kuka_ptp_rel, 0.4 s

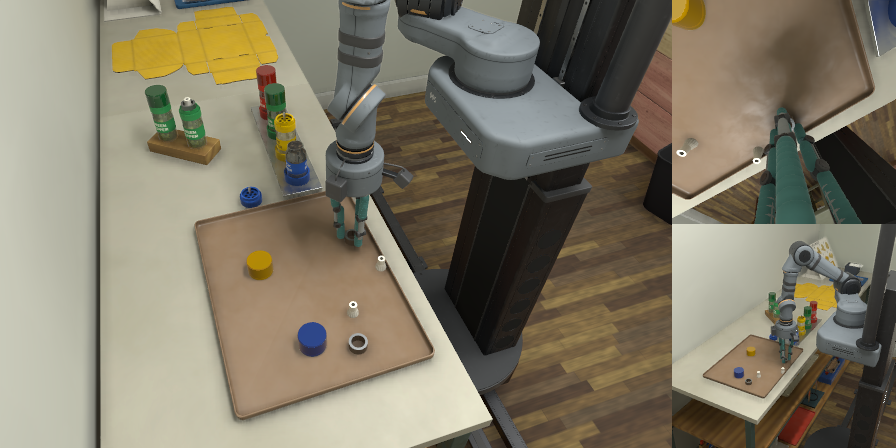R joints 62 -107 49 126 -2 7 32, 345 67 32, 0 0 -100, 18 -98 0, 30. Torso joints 815. Base. Camera 588 718 766, -21 -67 -71, -95 31 0

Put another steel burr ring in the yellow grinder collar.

PTP_REL {A1 2.61, A2 4.92, A3 -9.45, A4 5.31, A5 -1.48, A6 4.61, A7 -8.42}
GRIP(0.2)
